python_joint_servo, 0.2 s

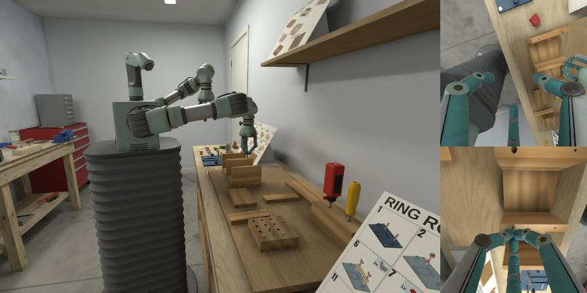R joints 101 15 -103 75 -108 100 67, 573 -68 166, 0 0 -100, -76 65 0, 1, tips 0 -8 147, 7 4 145, -8 5 145. L joints 116 21 -80 108 -104 124 50, 378 49 352, 0 0 -100, 100 2 0, 76, tips 0 46 147, 39 -23 147, -40 -23 146. Torso joints 405. Base. Camera 32 -1079 462, 34 91 -22, 94 -35 -1
right.servo_j([1.763, 0.270, -1.798, 1.307, -1.884, 1.745, 1.172])
right.gripper.move(0.001)
right.move_thumb(0.000, -0.008, 0.147)
right.move_index(0.007, 0.004, 0.145)
right.move_middle(-0.008, 0.005, 0.145)
left.servo_j([2.029, 0.370, -1.402, 1.887, -1.808, 2.156, 0.872])
left.gripper.move(0.076)
left.move_thumb(0.000, 0.046, 0.147)
left.move_index(0.039, -0.023, 0.147)
left.move_middle(-0.040, -0.023, 0.146)
torso.move(0.405)
base.move(0.000, 0.000, 0.000)

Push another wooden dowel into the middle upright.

right.servo_j([1.761, 0.269, -1.799, 1.304, -1.883, 1.745, 1.170])
right.gripper.move(0.000)
right.move_thumb(0.000, -0.006, 0.146)
right.move_index(0.006, 0.003, 0.145)
right.move_middle(-0.006, 0.004, 0.145)
left.servo_j([2.029, 0.370, -1.403, 1.886, -1.808, 2.155, 0.871])
left.gripper.move(0.075)
left.move_index(0.040, -0.023, 0.147)
left.move_middle(-0.040, -0.022, 0.146)
